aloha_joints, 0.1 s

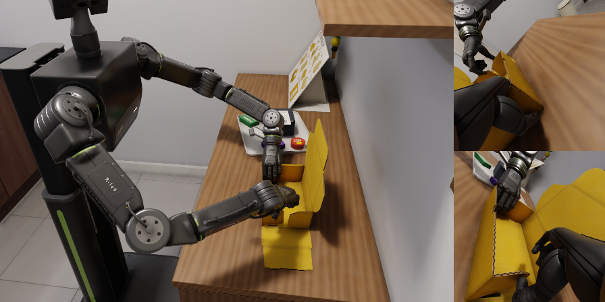R joints 42 28 -52 79 76 -46 -37, 576 -56 56, 12 21 -97, 46 85 24, 28, tips 14 12 90, 13 67 92, 5 37 62, -8 34 56, -18 33 50. L joints 52 38 -69 71 105 -59 -78, 524 144 13, 3 -8 -100, 3 100 -8, 4, tips 14 -37 102, 18 -54 104, 3 -53 104, -11 -52 102, -23 -54 91. Torso joints 753. Base. Camera 526 -858 801, -12 82 -56, 99 13 -2
[0.903, 0.655, -1.205, 1.231, 1.826, -1.037, -1.362, 0.05, 0.014, -0.037, 0.102, 0.018, -0.054, 0.104, 0.003, -0.053, 0.104, -0.011, -0.052, 0.102, -0.023, -0.054, 0.091, 0.742, 0.490, -0.900, 1.373, 1.324, -0.811, -0.641, 0.34, 0.014, 0.012, 0.090, 0.013, 0.067, 0.092, 0.005, 0.037, 0.062, -0.008, 0.034, 0.056, -0.018, 0.033, 0.050, 0.753, 0.000, 0.000, 0.000]

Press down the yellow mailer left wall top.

[0.891, 0.636, -1.217, 1.198, 1.810, -1.025, -1.379, 0.00, 0.014, -0.048, 0.097, 0.017, -0.046, 0.102, 0.004, -0.051, 0.103, -0.010, -0.052, 0.101, -0.023, -0.053, 0.091, 0.705, 0.545, -0.890, 1.457, 1.173, -0.756, -0.429, 0.34, 0.013, 0.011, 0.091, 0.013, 0.067, 0.092, 0.006, 0.037, 0.062, -0.008, 0.034, 0.056, -0.018, 0.033, 0.051, 0.752, 0.000, 0.000, 0.000]
